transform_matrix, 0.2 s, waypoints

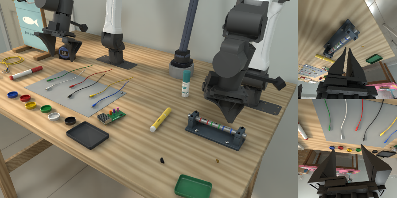R 333 -308 916, 39 0 -92, -30 94 -13, 75. L 312 315 881, 10 -17 -98, 84 54 -1, 8. Camera 906 470 1281, -71 -49 -51, -57 82 0
right matrix: -0.872 -0.302 0.385 0.333 -0.329 0.944 -0.004 -0.308 -0.362 -0.130 -0.923 0.916; gripper: 0.075
left matrix: -0.534 0.839 0.103 0.312 0.822 0.544 -0.169 0.315 -0.198 -0.006 -0.980 0.881; gripper: 0.008

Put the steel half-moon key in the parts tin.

left matrix: -0.290 0.955 0.056 0.305 0.951 0.295 -0.095 0.311 -0.107 0.026 -0.994 0.873
